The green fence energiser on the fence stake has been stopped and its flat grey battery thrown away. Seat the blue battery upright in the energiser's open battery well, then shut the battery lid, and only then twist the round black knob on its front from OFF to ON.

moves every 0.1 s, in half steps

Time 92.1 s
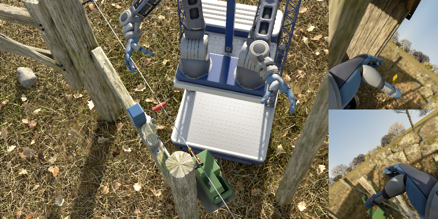C563 R444900511569507428428500431081t513490603i518589604m503590605r489590602e495860591 L568862436470509405405497530081t513510603i518411604m503411605r489410602e578859566

R501498502 L501498502
Re504492482
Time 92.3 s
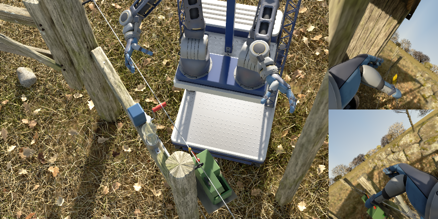C563 R444900512569507428428500431081t513490603i518589604m503590605r489590602e495860591 L568862436470509405405497530081t513510603i518411604m503411605r489410602e578859566

Re506482453
Re507478433
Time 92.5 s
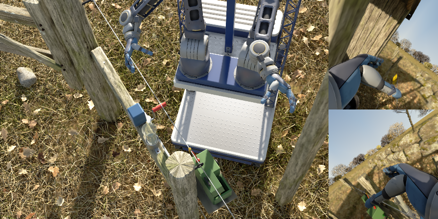C563 R444900512569507428428500431081t513490603i518589604m503590605r489590602e496858586 L568862436470509405405497530081t513510603i518411604m503411605r489410602e578859566

Re504480432
Re503484439
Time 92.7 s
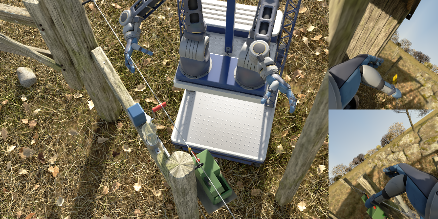C563 R444900511569507428428500431081t513490603i518589604m503590605r489590602e497856579 L568862435470509405405497530081t513510603i518411604m503411605r489410602e578859566

Re501488446
Re499490453
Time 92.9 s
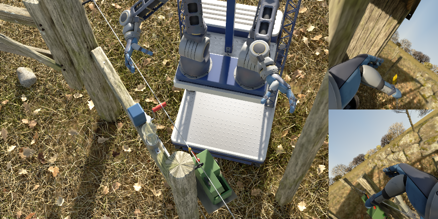C563 R444900511569507428428500431081t513490603i518589604m503590605r489590602e497855573 L568862435470509405405497530081t513510603i518411604m503411605r489410602e578859566

Re498492460
Re498494467
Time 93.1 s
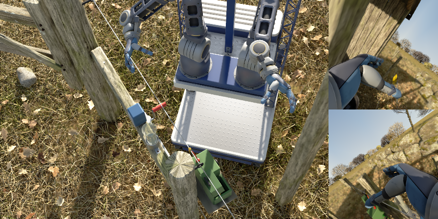C563 R444900511569507428428500431081t513490603i518589604m503590605r489590602e497854569 L568862435470509405405497530081t513510603i518411604m503411605r489410602e578859566

Re498498473
Re498498477
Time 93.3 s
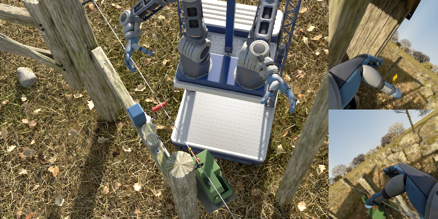C563 R444900511569507428428500431081t513490603i518589604m503590605r489590602e497853566 L568862435470509405405497530081t513510603i518411604m503411605r489410602e578859566

hold
Re497498482
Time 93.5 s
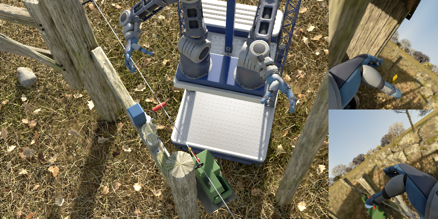C563 R444900511569507428428500431081t513490603i518589604m503590605r489590602e497853565 L568862435470509405405497530081t513510603i518411604m503411605r489410602e578859566

hold
Re498500484
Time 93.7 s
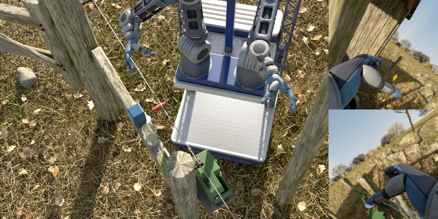C563 R444900511569507428428500431081t513490603i518589604m503590605r489590602e496853563 L568862435470509405405497530081t513510603i518411604m503411605r489410602e578859566

hold
Re500500487
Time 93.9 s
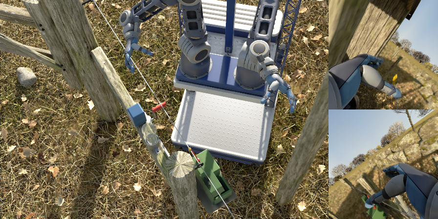C563 R444900511569507428428500431081t513490603i518589604m503590605r489590602e496853561 L568862435470509405405497530081t513510603i518411604m503411605r489410602e578859566

R502498499504494505500 L500484504496502501500
R499498498508488510500 L497468508493504503500
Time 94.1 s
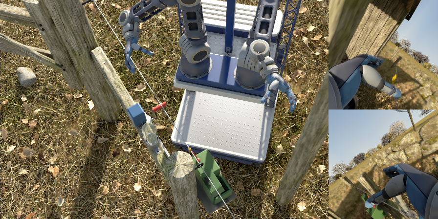C563 R444900511571510430430499429081t513490603i518589604m503590605r489590602e496853560 L568860436469507405405497531081t513510603i518411604m503411605r489410602e579859566

R502494493513478517500 L495452510489506504500
R503494490519468523500 L493442511487508505500
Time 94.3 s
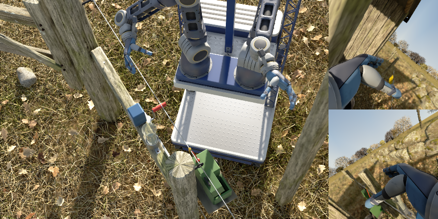C563 R445900510576519438437499423081t513490603i518589604m503590605r489590602e495853559 L567855437467502406406497533081t513510603i518411604m503411605r489410602e579859567

R502494489525462527500 L492436514485508506500
R502492489528458530500 L492436514485508506500
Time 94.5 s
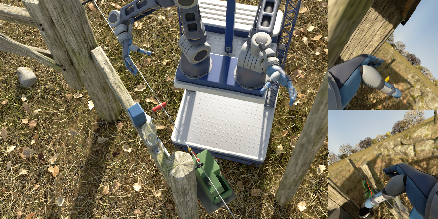C563 R445900510580529448445500416081t513490603i518589604m503590605r489590602e493853558 L567849438465498406407497535081t513510603i518411604m503411605r489410602e580860568

R504494488534456532500 L493436515485510506500
R505496490536458533500 L496436518484510504500
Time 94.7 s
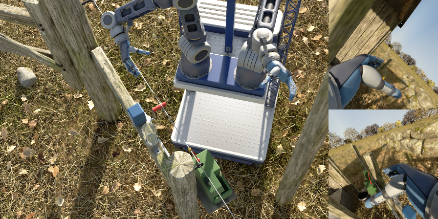C563 R445900509583548471463507407081t513490603i518589604m503590605r489590602e491853557 L565841439461491409408497540081t513510603i518411604m503411605r489410602e581860569

R507496491538460533500 L497436520486508503500
R508496493538462533500 L497438520486508503500
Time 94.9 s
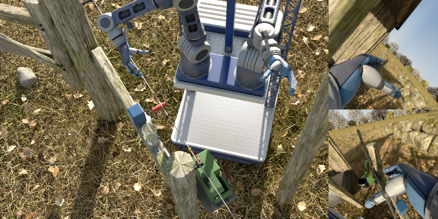C563 R446900508579560491476517405081t513490603i518589604m503590605r489590602e491853555 L565834441458486410410498543081t513510603i518411604m503411605r489410602e581861570

R509496495540466532500 L498438522485508506500
R507496497541468534500 L498438524485508506500
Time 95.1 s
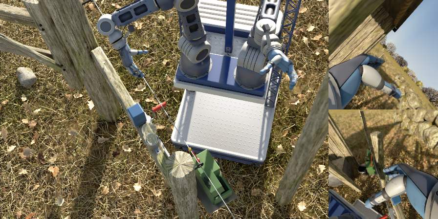C563 R446900508571569510485529406081t513490603i518589604m503590605r489590602e491853555 L565827444456480413411499545081t513510603i518411604m503411605r489410602e582861571

R507494497541470536500 L499438526484508504500e515506505
R509494496542470538500 L500440528486508503500e517506504
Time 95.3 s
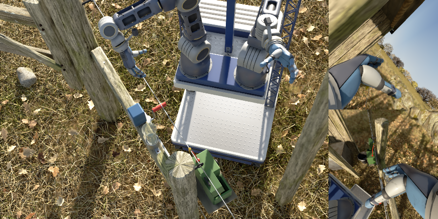C563 R447900508559575529490542410081t513490603i518589604m503590605r489590602e492853554 L564821446453475415412500548081t513510603i518411604m503411605r489410602e583862571

R511494496542472538500 L501440530486508503500
R512494498541472540500 L501442532484508504500
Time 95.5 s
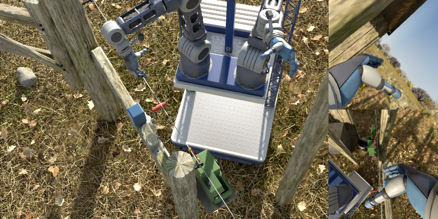C563 R447899508544577546493554416081t513490603i518589604m503590605r489590602e493853554 L564814449451470418414502551081t513510603i518411604m503411605r489410602e585862572

R513494500536472544500 L504442533484508504500
R513496500532472546500 L505442535486508503500
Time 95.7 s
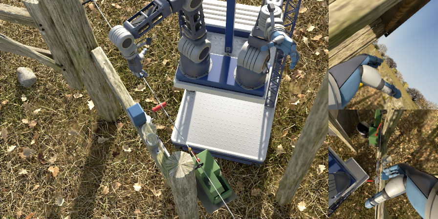C563 R448899508526576560491563423081t513490603i518589604m503590605r489590602e495853554 L564808453449465421415503553081t513510603i518411604m503411605r489410602e586863573

R515500501524468547500 L505444537485508501500
R518502504516464547500 L505446537485508501500
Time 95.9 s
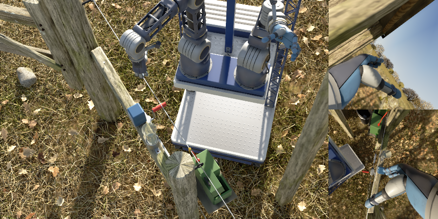C563 R449899508505573568489568427081t513490603i518589604m503590605r489590602e498853556 L565802456447461425417506555081t513510603i518411604m503411605r489410602e587863573

R521500509505460547500e555504550 L504452533486506503500
R522500513495456544500 L504460526489504504500
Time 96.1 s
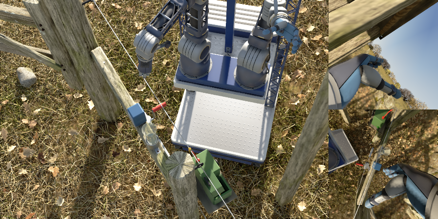C563 R450899509481571567488567426081t513490603i518589604m503590605r489590602e503853561 L565797460446456428418507557081t513510603i518411604m503411605r489410602e587864574

R523496517485456540500 L503476518
R524494519475454537500 L502490510498502501500
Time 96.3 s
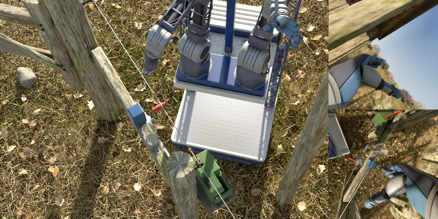C563 R452899511460571558492560420081t513490603i518589604m503590605r489590602e510855570 L565795461446455429418508557081t513510603i518411604m503411605r489410602e587864574

R523492521470454533500
R521490522466456528500
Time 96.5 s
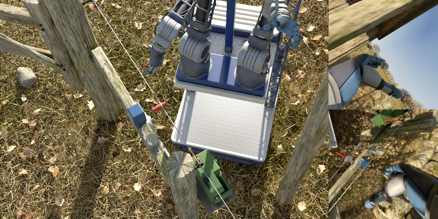C563 R454898512447571546498553415081t513490603i518589604m503590605r489590602e517859581 L565795461446455429418508557081t513510603i518411604m503411605r489410602e588864574

R517490523462456525500
R515490524461456521500
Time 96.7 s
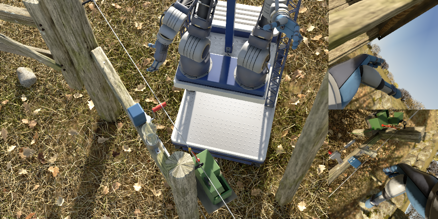C563 R455897514432570520511537408081t513490603i518589604m503590605r489590602e521864593 L565795461446455429419508557081t513510603i518411604m503411605r489410602e588864574

R513492523458456518500
R510496520456456514500
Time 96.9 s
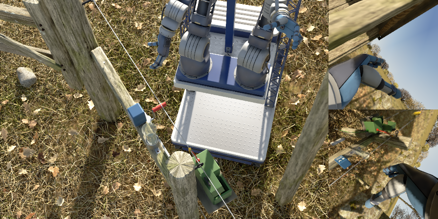C563 R457896515426567497524523406081t513490603i518589604m503590605r489590602e521872606 L565795461446455429419508557081t513510603i518411604m503411605r489410602e588864574

R506498517459460509500
R503500514463466505500
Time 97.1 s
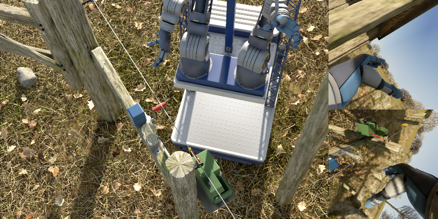C563 R457896516426563477537510408081t513490603i518589604m503590605r489590602e516880618 L565795461446455429419508557081t513510603i518411604m503411605r489410602e588864574

R504500509472474504500e459554560
R502500506480482503500e481536535
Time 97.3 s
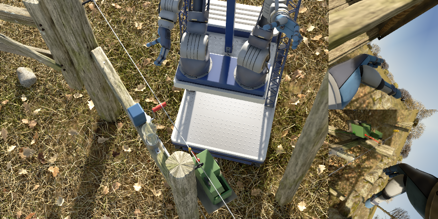C563 R457896516427559464545502411081t513490603i518589604m503590605r489590602e511886625 L565795461446455429419508557081t513510603i518411604m503411605r489410602e588864574

R501500504490490502500
hold
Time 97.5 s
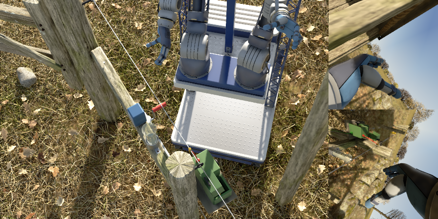C563 R457896516428557461548500412081t513490603i518589604m503590605r489590602e510889627 L565795461446455429418508557081t513510603i518411604m503411605r489410602e588864574

hold
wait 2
R501498502
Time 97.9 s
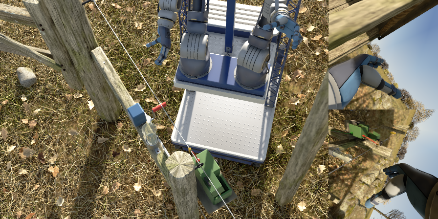C563 R457896516428557461548500412081t513490603i518589604m503590605r489590602e510889627 L565795461446455429418508557081t513510603i518411604m503411605r489410602e588864574

L501498502
R499498503
hold
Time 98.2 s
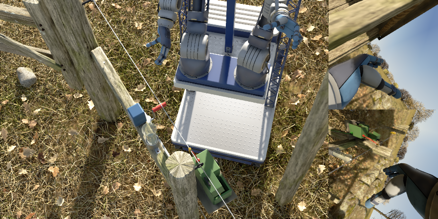C563 R457896517428557461548500412081t513490603i518589604m503590605r489590602e510889627 L565795461446455429418508557081t513510603i518411604m503411605r489410602e588864574

R501498502
hold
R501502502 L501502502
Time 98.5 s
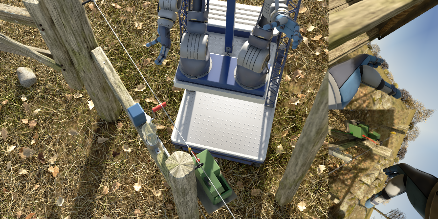C563 R457896517428557461548500412081t513490603i518589604m503590605r489590602e510889627 L565795461446455429418508557081t513510603i518411604m503411605r489410602e588864574

R501508502e504510499 L501508502e504510499
R501516502e504518499 L501516502e504518499
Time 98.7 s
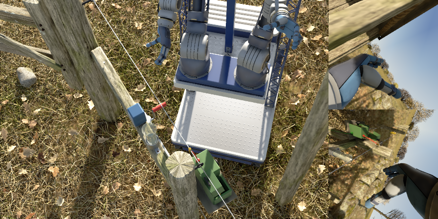C563 R457896517428557461548500412081t513490603i518589604m503590605r489590602e510889627 L565796461446455429418508557081t513510603i518411604m503411605r489410602e588865574

R500522500e502524499 L501522502e502526499
R500528500e500530500 L501528502e500530500
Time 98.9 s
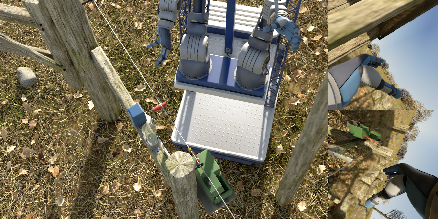C563 R457899517428557461548500412081t513490603i518589604m503590605r489590602e510892627 L565798461446455429418508557081t513510603i518411604m503411605r489410602e588867574

R501536502e500538500 L501536502e500538500
R501544502e501544502 L501542502e500542500
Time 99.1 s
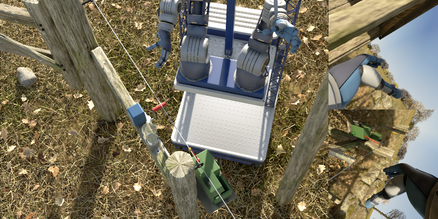C563 R457903517428557461548500412081t513490603i518589604m503590605r489590602e510896627 L565802461446455429418508557081t513510603i518411604m503411605r489410602e588871574

R501550502e501546502 L501548502e501544502
R500552500e501546502 L498552501e501544504
